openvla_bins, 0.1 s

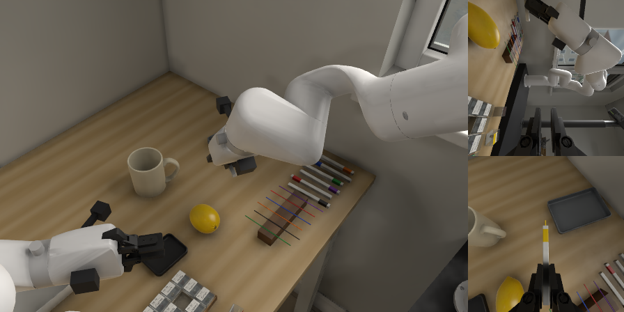R -9 6 846, -17 28 94, 94 -23 24, 9. L -143 153 659, 98 -12 14, 1 -71 -70, 14. Camera 1511, 2 -71 -70

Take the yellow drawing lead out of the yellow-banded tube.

130 128 126 128 107 109 0 128 128 128 128 128 128 39
